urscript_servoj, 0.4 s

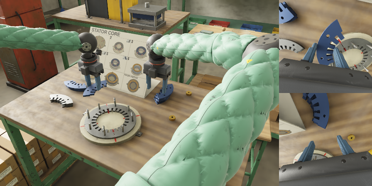R joints 105 21 -114 83 -74 74 62, 880 -22 103, 0 0 -100, -10 -100 0, 66. L joints 104 48 -109 104 96 -79 46, 781 251 107, 0 0 -100, -14 -99 0, 49. Torso joints 631. Base. Camera 50 -356 677, 74 38 -56, 43 -90 -3
servoj([1.8289, 0.3744, -1.9849, 1.4527, -1.2877, 1.2850, 1.0882]) # right
rq_move(101) # right
servoj([1.8149, 0.8450, -1.9051, 1.8214, 1.6813, -1.3776, 0.7962]) # left
rq_move(140) # left
set_torso([0.631])
set_base([0.000, 0.000, 0.0000])

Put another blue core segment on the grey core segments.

servoj([1.7529, 0.3005, -1.9840, 1.1880, -1.2778, 1.3036, 0.9222]) # right
servoj([1.7857, 0.7662, -1.8729, 1.8805, 1.6637, -1.3720, 0.2957]) # left
rq_move(164) # left
set_base([0.000, 0.000, -0.0003])
